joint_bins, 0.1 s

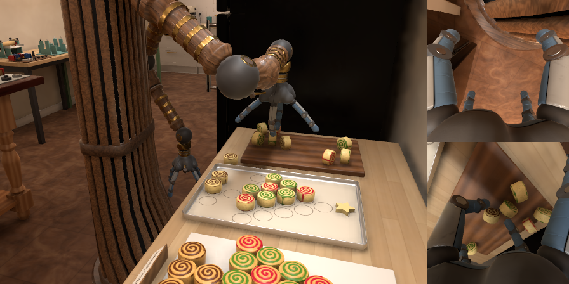R joints 32 58 -99 112 57 -95 1, 513 -1 979, -1 -1 -100, 16 99 -1, 55, tips 0 -38 179, 146 0 157, 0 37 179, -146 0 158. L joints -32 -43 5 84 6 -41 86, 66 298 524, -1 0 -100, -47 -88 0, 195, tips 0 110 179, 110 0 179, 0 -110 179, -110 0 179. Torso joints 522. Base. Camera 540 -1284 1442, -19 91 -38, 98 20 0

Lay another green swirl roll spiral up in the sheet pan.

123 129 129 125 129 129 121 72 128 128 128 128 128 128 128 128 128 128 128 128 128 128 128 128 128 128 128 255 128 128 128 128 128 128 128 128 128 128 128 128 128 128 128 128
